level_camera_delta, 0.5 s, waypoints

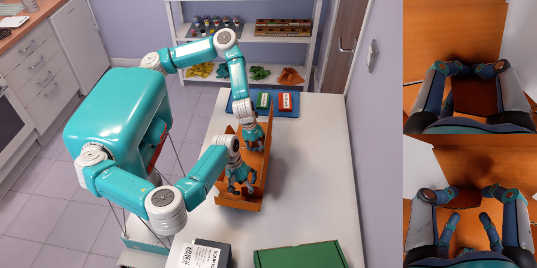R 55 914 634, 27 96 -7, -48 20 85, 47, tips 0 -31 123, 31 0 123, 0 30 123, -31 0 123. L 129 965 853, 27 96 -8, 86 -20 48, 3, tips 0 10 117, 8 0 115, 0 -7 115, -7 0 117. Base. Camera 973, -8 71 70, 99 11 0

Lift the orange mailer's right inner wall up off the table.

R508524498500500500481t500511500i491500500m500490500r509500500 L499515502501500501497t500492495i486500493m500513493r514500490 B500500500
